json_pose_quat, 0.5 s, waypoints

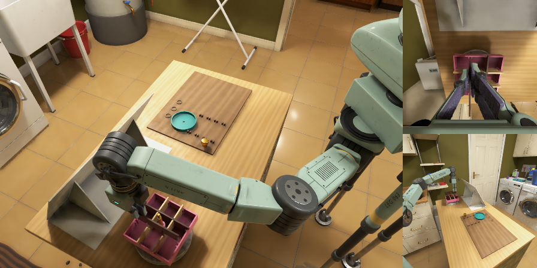R 850 -6 157, 0 0 -100, -72 -70 0, 3. Base. Camera 792 363 861, -19 -62 -76, -96 29 0
{"arm": {"position": [0.850, -0.006, 0.157], "rotation": [0.001, -0.921, 0.390, -0.002], "gripper": 0.003}, "base": [0.000, 0.000, 0.000]}

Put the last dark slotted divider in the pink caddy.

{"arm": {"position": [0.850, -0.006, 0.145], "rotation": [-0.002, -0.924, 0.381, -0.001], "gripper": 0.000}}
